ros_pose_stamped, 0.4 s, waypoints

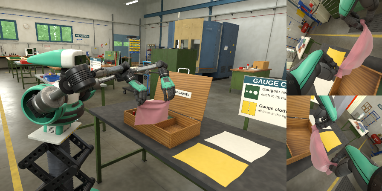R 499 3 277, 0 0 -100, 97 -25 0, 0, tips 16 33 124, 21 47 125, 7 45 125, -13 47 122, -27 49 109. L 645 101 279, 14 10 -99, -24 97 6, 0, tips 14 -39 122, 22 -44 124, 3 -46 125, -13 -47 122, -28 -49 110. Base. Camera 613 -976 573, -10 96 -25, 99 11 3
right_pose: {position: {x: 0.4988, y: 0.0027, z: 0.2770}, orientation: {x: 0.791, y: 0.611, z: 0.002, w: 0.001}}
right_gripper: {position: 0.0000}
right_thumb: {thumb_x: 0.0162, thumb_y: 0.0328, thumb_z: 0.1235}
right_index: {index_x: 0.0213, index_y: 0.0472, index_z: 0.1246}
right_middle: {middle_x: 0.0065, middle_y: 0.0446, middle_z: 0.1246}
right_ring: {ring_x: -0.0126, ring_y: 0.0469, ring_z: 0.1216}
right_little: {little_x: -0.0272, little_y: 0.0490, little_z: 0.1092}
left_pose: {position: {x: 0.6452, y: 0.1008, z: 0.2791}, orientation: {x: -0.117, y: 0.989, z: 0.040, w: 0.076}}
left_gripper: {position: 0.0000}
left_thumb: {thumb_x: 0.0141, thumb_y: -0.0387, thumb_z: 0.1223}
left_index: {index_x: 0.0215, index_y: -0.0444, index_z: 0.1235}
left_middle: {middle_x: 0.0026, middle_y: -0.0458, middle_z: 0.1249}
left_ring: {ring_x: -0.0126, ring_y: -0.0469, ring_z: 0.1216}
left_little: {little_x: -0.0280, little_y: -0.0495, little_z: 0.1096}
base: {forward: 0.0000, left: 0.0000, turn_left: 0.000}

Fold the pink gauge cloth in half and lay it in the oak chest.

right_pose: {position: {x: 0.4987, y: 0.0029, z: 0.2769}, orientation: {x: 0.791, y: 0.612, z: 0.002, w: 0.001}}
right_thumb: {thumb_x: 0.0180, thumb_y: 0.0575, thumb_z: 0.1137}
right_index: {index_x: 0.0193, index_y: 0.0316, index_z: 0.1176}
right_middle: {middle_x: 0.0052, middle_y: 0.0390, middle_z: 0.1217}
right_ring: {ring_x: -0.0126, ring_y: 0.0476, ring_z: 0.1214}
right_little: {little_x: -0.0271, little_y: 0.0490, little_z: 0.1091}
left_pose: {position: {x: 0.6457, y: 0.1015, z: 0.2788}, orientation: {x: -0.117, y: 0.989, z: 0.040, w: 0.076}}
left_thumb: {thumb_x: 0.0180, thumb_y: -0.0587, thumb_z: 0.1128}
left_index: {index_x: 0.0187, index_y: -0.0317, index_z: 0.1173}
left_middle: {middle_x: 0.0051, middle_y: -0.0392, middle_z: 0.1214}
left_ring: {ring_x: -0.0126, ring_y: -0.0468, ring_z: 0.1216}
left_little: {little_x: -0.0279, little_y: -0.0495, little_z: 0.1096}
base: {forward: 0.0672, left: -0.0239, turn_left: 0.069}
